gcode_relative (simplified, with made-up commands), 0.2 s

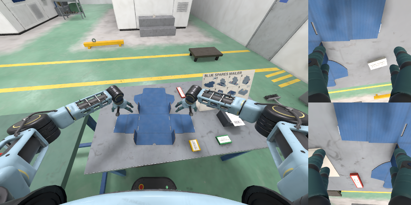R 573 -227 111, 27 -9 -96, 2 100 -9, 112, tips 19 -66 131, 19 66 131, -19 66 131, -19 -66 131. L 571 227 108, 26 10 -96, -3 100 9, 112, tips 19 66 131, 19 -66 131, -19 -66 131, -19 66 131. Base. Head 0 50. Camera 131 0 705, 64 0 -77, 0 -100 0

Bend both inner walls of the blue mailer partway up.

T1 G91 G1 X-17.2 Y-44.0 Z-17.3 A-1.6 B4.5 C-0.2 S111.7
T2 G91 G1 X-17.6 Y44.6 Z-16.7 A1.6 B4.5 C0.2 S111.7
